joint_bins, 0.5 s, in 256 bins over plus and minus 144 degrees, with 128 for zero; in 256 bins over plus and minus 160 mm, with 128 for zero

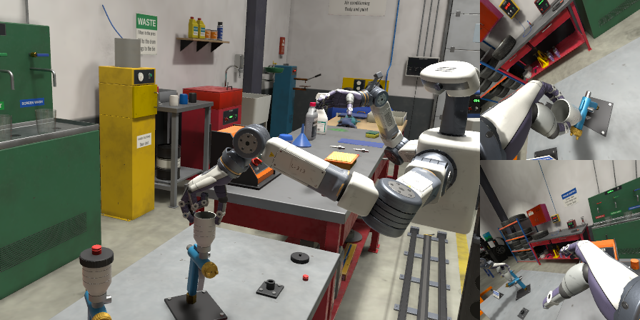R joints 66 50 -24 126 85 -58 74, 451 -76 470, -1 90 -43, 94 16 31, 96, tips 15 -12 123, 21 106 124, 4 106 125, -13 107 122, -28 104 102. L joints 3 90 19 77 83 -74 4, 479 673 268, 0 -1 -100, -95 -30 1, 44, tips 14 -18 124, 24 -77 125, 6 -77 125, -10 -41 57, -22 -41 52. Torso joints 609. Base. Camera -90 1501 654, 49 -84 -24, -86 -51 5

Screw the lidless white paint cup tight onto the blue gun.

128 128 128 128 128 128 128 255 128 128 128 128 128 128 128 128 128 128 128 128 128 128 128 100 142 135 105 171 124 76 78 128 136 130 129 123 129 128 124 130 128 127 127 128 128 128 127 128 128 128
